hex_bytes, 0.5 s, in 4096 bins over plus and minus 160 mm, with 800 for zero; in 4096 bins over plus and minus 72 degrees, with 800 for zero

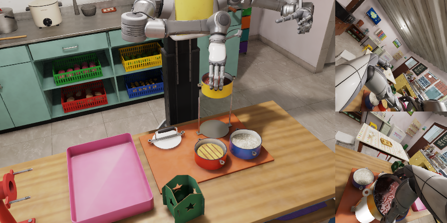R 182 610 1067, 0 100 0, -20 0 -98, 104, tips 8 -16 130, 25 121 129, 7 123 130, -11 122 127. L 491 440 1226, -90 4 -44, -44 6 90, 104, tips 9 10 133, 25 -112 135, 7 -113 135, -11 -113 131. Base. Camera 888, -3 58 81, 100 5 0

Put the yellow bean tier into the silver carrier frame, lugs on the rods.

7F67EDA7A8028017EE0007F37FB8018008008008008008008008008007FE7FD800800800800000800800800800800800800800800800800800800800800
